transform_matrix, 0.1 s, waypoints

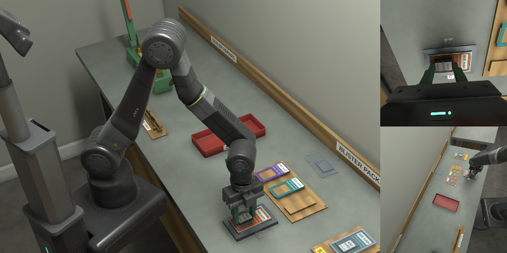R 226 -395 43, 0 0 -100, 92 -39 0, 45. Camera -611 -1081 1202, 55 58 -60, 67 -74 -9
matrix: 0.387 0.922 0.001 0.226 0.922 -0.387 0.000 -0.395 0.000 0.001 -1.000 0.043; gripper: 0.045

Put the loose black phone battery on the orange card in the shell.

matrix: 0.389 0.921 -0.005 0.225 0.921 -0.389 0.003 -0.396 0.000 -0.005 -1.000 0.035; gripper: 0.043
